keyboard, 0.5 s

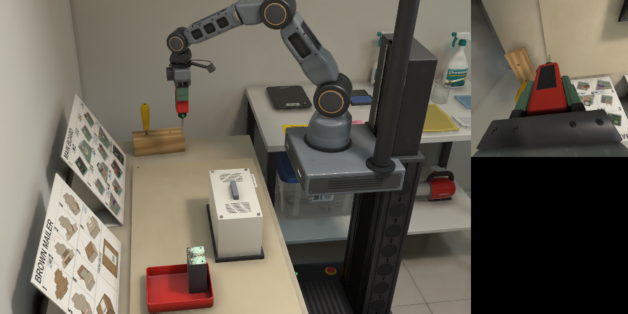R -167 830 1759, 0 100 -1, 20 -1 -98, 42. Base. Camera 1920, 1 52 85, 100 -2 0

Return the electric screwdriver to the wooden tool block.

> a45 f25 w101 q1 x10
